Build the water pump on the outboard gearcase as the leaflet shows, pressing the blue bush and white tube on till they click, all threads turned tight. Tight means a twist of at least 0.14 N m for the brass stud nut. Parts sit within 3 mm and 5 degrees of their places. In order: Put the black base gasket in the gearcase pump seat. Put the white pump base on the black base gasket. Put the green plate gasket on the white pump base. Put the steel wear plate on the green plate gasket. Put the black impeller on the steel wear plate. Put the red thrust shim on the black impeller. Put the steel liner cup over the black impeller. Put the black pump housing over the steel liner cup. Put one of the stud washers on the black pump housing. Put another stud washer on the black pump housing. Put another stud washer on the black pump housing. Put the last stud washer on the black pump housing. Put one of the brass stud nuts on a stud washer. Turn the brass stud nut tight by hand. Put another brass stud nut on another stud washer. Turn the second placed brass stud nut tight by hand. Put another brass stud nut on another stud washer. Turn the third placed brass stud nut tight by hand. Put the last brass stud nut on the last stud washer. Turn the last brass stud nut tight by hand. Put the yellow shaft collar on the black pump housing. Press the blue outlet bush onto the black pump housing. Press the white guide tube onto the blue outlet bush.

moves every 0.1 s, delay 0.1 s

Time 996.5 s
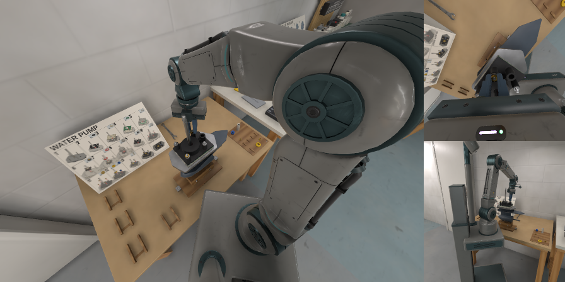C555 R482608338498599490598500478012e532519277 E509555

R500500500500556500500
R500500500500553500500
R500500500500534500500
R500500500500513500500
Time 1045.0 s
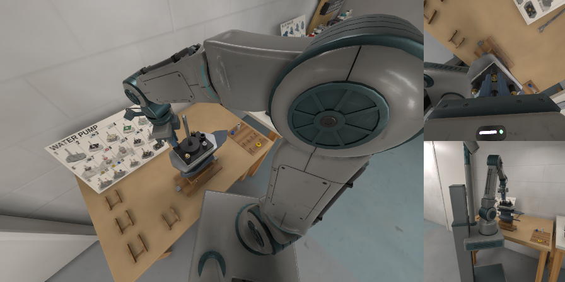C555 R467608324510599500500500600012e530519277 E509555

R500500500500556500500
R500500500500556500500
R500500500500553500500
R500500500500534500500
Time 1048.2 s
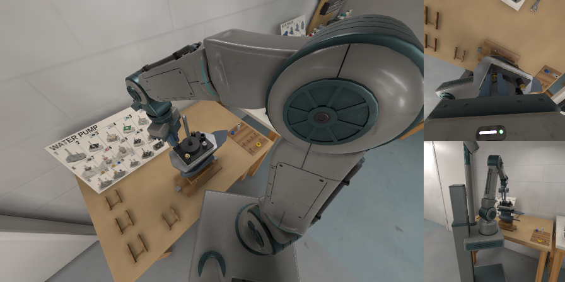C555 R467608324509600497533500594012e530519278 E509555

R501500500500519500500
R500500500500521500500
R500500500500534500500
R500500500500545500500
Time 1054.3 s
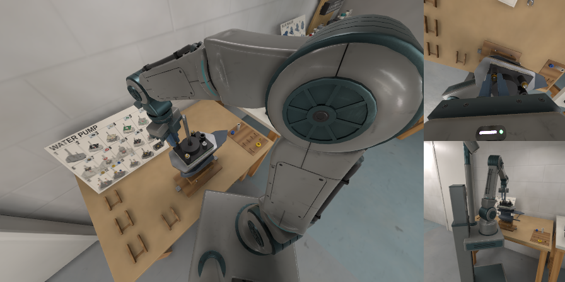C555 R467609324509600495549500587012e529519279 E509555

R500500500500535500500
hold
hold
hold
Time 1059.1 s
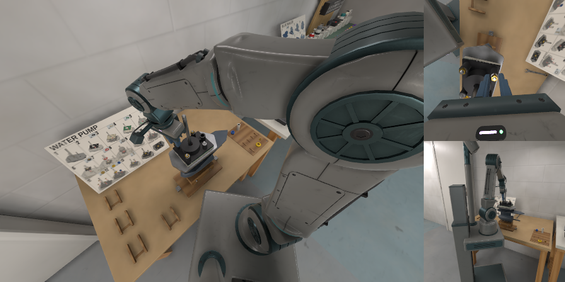C555 R467609324505599509412500548019e533518274 E509555

R500500500500546500500
R500500500500557500500
R501500500500558500500
R501500500500558500500
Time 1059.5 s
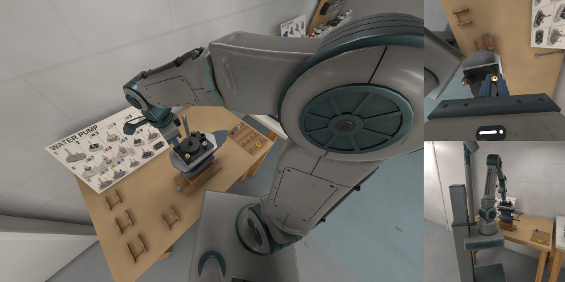C555 R467609324509599505449500586012e531519277 E509555

R501500500500557500500
R501500499500557500500
R501500499500558500500
R501500499500558500500
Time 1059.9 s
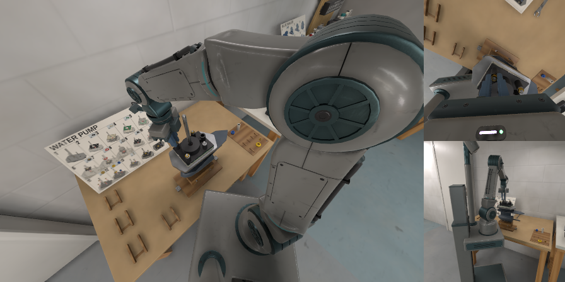C555 R467609324509600497530500596012e530519279 E509555

R501500500500554500500
R501500500500534499500
R501500500500513499500
hold
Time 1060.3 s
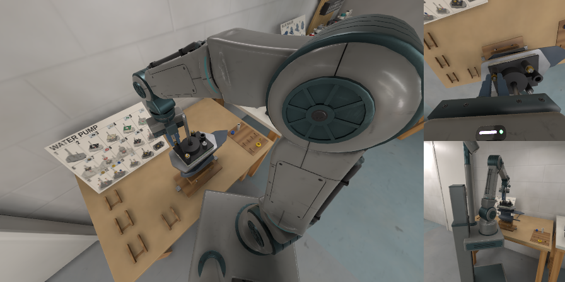C555 R467609324505600492585500553012e530519279 E509555

hold
R501500500500476500507
R501500500500453500500
R500500500500443500500
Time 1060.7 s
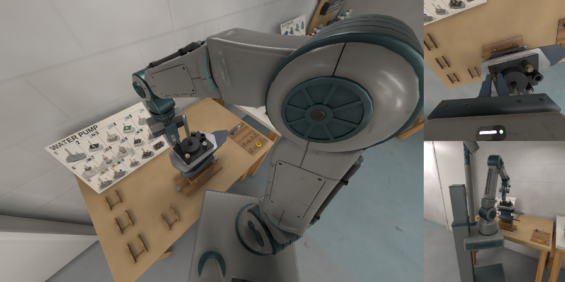C555 R467609324506599492579500561017e530519279 E509555

R500500499500442500500
R500500500500442500500
R500500500500443500500
R500500500500443500500
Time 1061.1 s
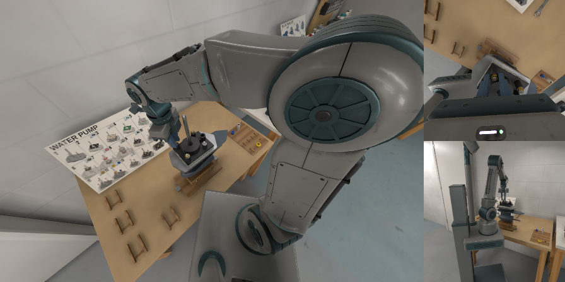C555 R467609324510599499508500600019e530519279 E509555

R500500500500442500500
R500500500500442500500
R500500500500447500500
R500499500500466500500
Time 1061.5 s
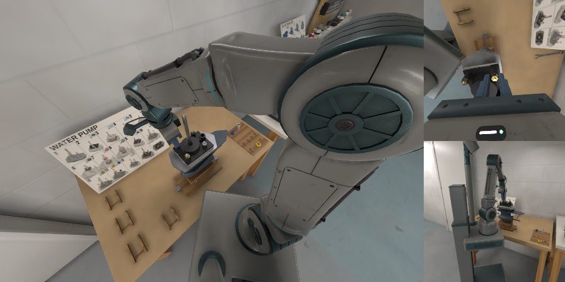C555 R467609324508599507431500572019e532518276 E509555

hold
R500500500500498500500
hold
R501500500500504500490
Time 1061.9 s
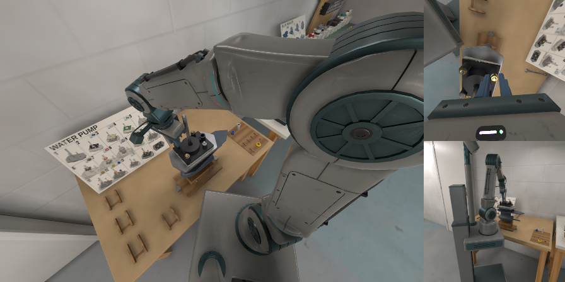C555 R467609324505599509412500548019e533518274 E509555

R500500500500523500500
R500500500500544500500
R501500499500555500500
R501500499500558500500
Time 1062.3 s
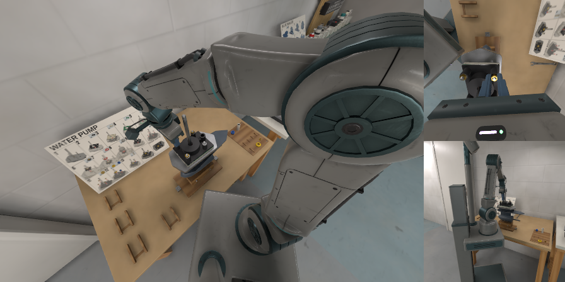C555 R467609324508599507432500573012e532518276 E509555

R501500499500558500500
R501500499500558500500
R501500499500557500500
R501500499500557500500
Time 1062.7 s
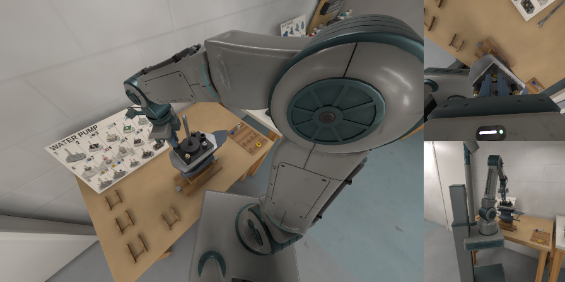C555 R467609324510599499510500600012e530519279 E509555

R501500500500557500500
R500500500500554500500
R500500500500535500500
hold
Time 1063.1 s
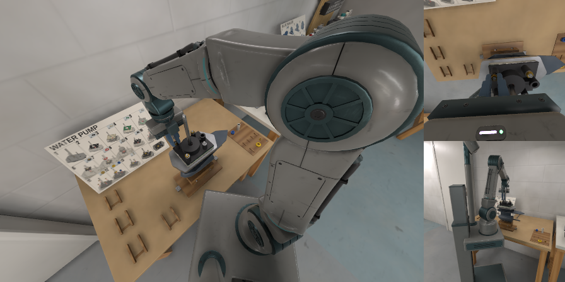C555 R467609324506600492579500561012e530519279 E509555

R501500500500502500500
hold
hold
hold
R501500500500477500510
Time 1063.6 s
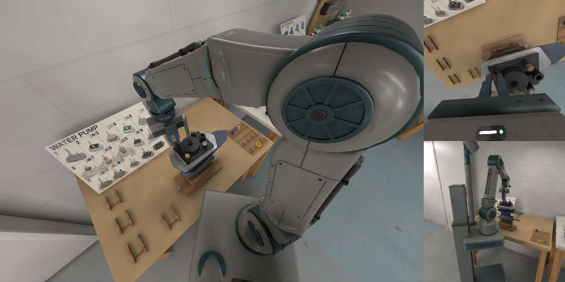C555 R467609324505600491586500551012e530519279 E509555

R501500500500453500507
R500500500500443500500
R500500500500443500500
R500500500500442500500
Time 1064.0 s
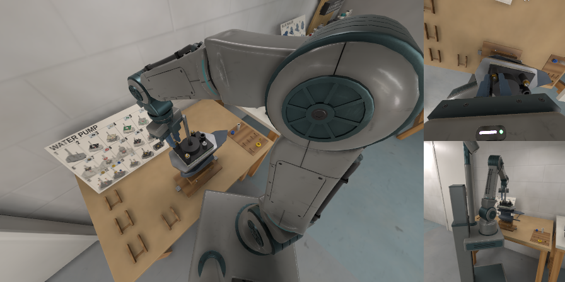C555 R467609324509599496538500592019e530519279 E509555

R500500500500442500500
R500500500500443500500
R500500500500443500500
R500500500500442500500
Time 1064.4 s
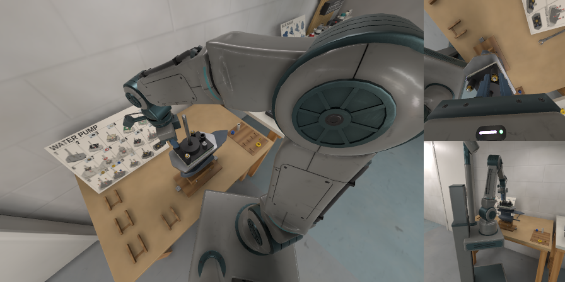C555 R467609324509599504457500590019e531519278 E509555

R500500500500446500500
R500499500500466500500
R500499500500487501500
hold
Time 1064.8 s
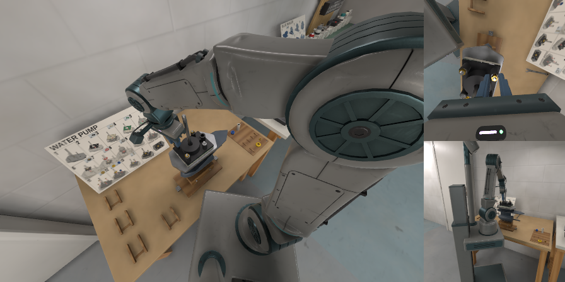C555 R467609324505599509413500549019e533518275 E509555

hold
R501500500500524500490
R500500500500547500500
R500500500500557499500e492502507
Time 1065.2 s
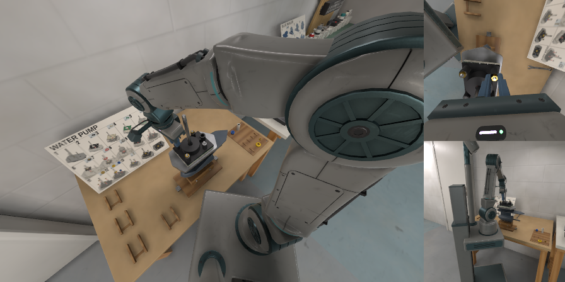C555 R467609324506599508425500566013e533518275 E509555

R500500499500557500500
R500500499500557500500
R500500499500558500497
R500500499500558500497
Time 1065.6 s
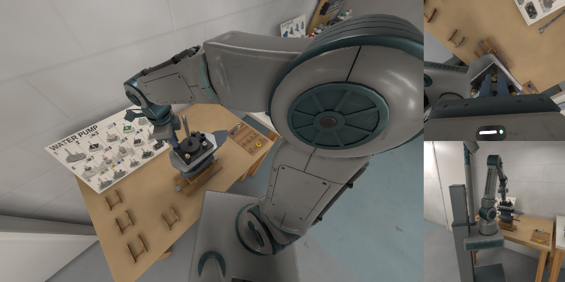C555 R467609324510599500499500600012e530519277 E509555

R500500499500558500500
R500500500500557500500
R500500500500553500500
R500500500500534500500
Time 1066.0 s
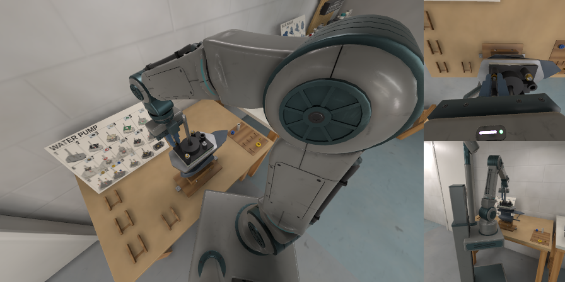C555 R467609324507600493573500568012e529519279 E509555

R500500500500513500500
hold
R500500500500500500500
R500500500500496500507
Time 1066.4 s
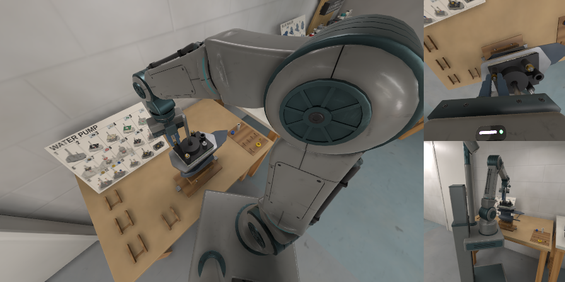C555 R467609324505600492586500552012e529519278 E509555

R500500500500477500500
R501500500500456500500
R501500500500445500500
R500500500500442500500
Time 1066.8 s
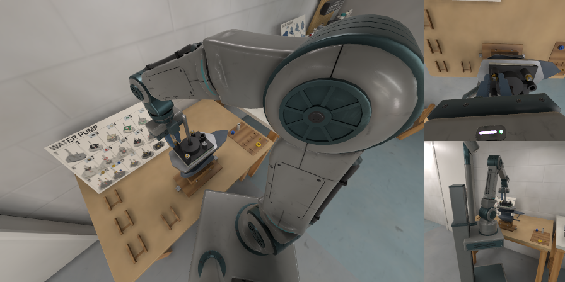C555 R467609324508600494557500582019e529519279 E509555

R500500500500442500500
R500500500500443500500
R500500500500443500500
R500500500500442500500
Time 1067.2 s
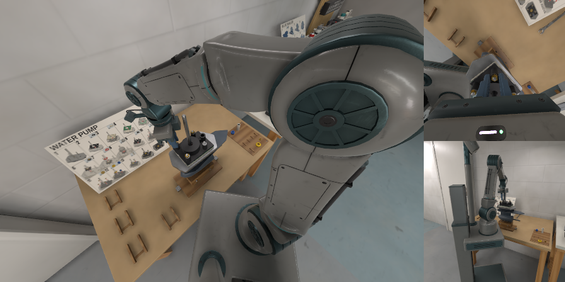C555 R467609324510599502477500597019e530519278 E509555

R501500500500442500500
R500499500500447500500
R500500500500466500500
R500500500500487500500
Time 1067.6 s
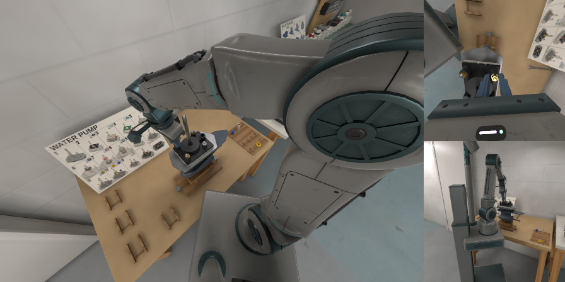C555 R467609324506599509415500553019e532518274 E509555

hold
hold
R500500500500523500490
R500500500500547500500
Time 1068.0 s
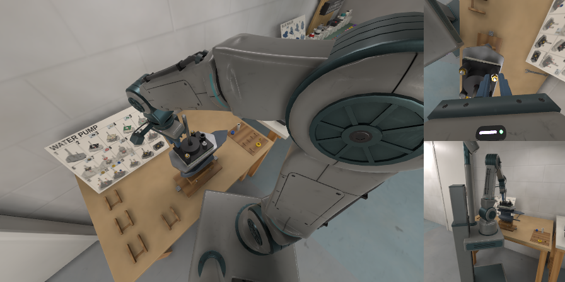C555 R467609324505599509414500551017e532518274 E509555

R501500500500557500500
R501500500500558500500
R501500500500558500500
R501500499500557500500
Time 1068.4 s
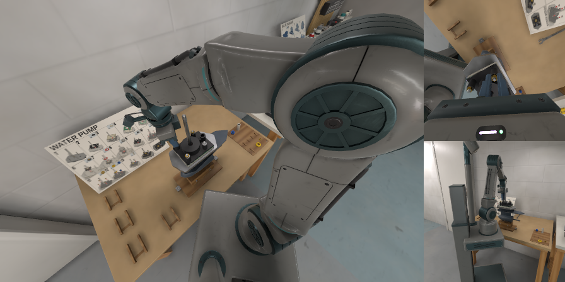C555 R467609324510599502478500598012e530519277 E509555

R501500499500557500500
R501500499500557500500
R501500499500558500500
R501500499500554500500
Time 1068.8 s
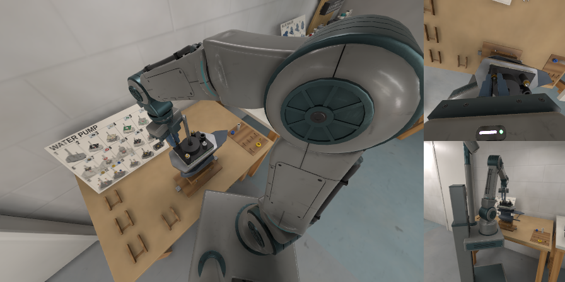C555 R467609324508600495558500582012e529519279 E509555

R501500499499534500500
R501500499499513500500
hold
hold
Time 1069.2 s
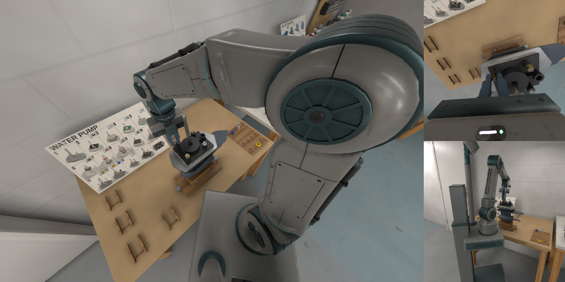C555 R467609324505600491586500551012e529519278 E509555

R501500499500476500507
R501500499500453500500
R500500500500443500500
R500500500500442500500
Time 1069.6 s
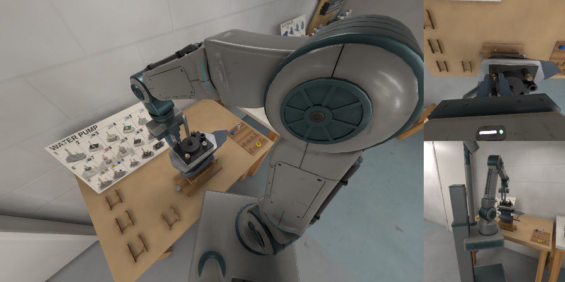C555 R467609324508600494557500582019e529519279 E509555

R500500500501442500500
R500500500501442500500
R500499500500443500500
R501500501500443500500
